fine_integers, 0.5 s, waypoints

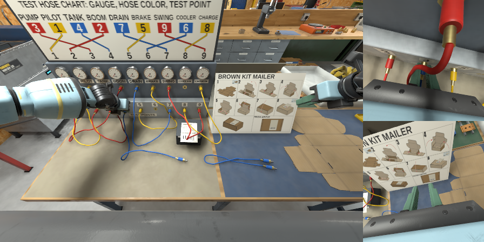R 501 -439 263, 58 0 -82, 0 -100 0, 27. L 657 303 83, 56 0 -83, 0 -100 -1, 14. Base. Head 0 47. Camera 137 0 552, 68 0 -73, 0 -100 0
50141,-43873,26336,-29933,-58,-9471,2657,65749,30339,8341,-29989,73,-9167,1381,0,0,0,6,8193

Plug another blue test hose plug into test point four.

50414,-43873,26233,-29940,-59,-9440,2657,65912,30365,8327,-29918,104,-9301,0,44,3,-7,5,8182
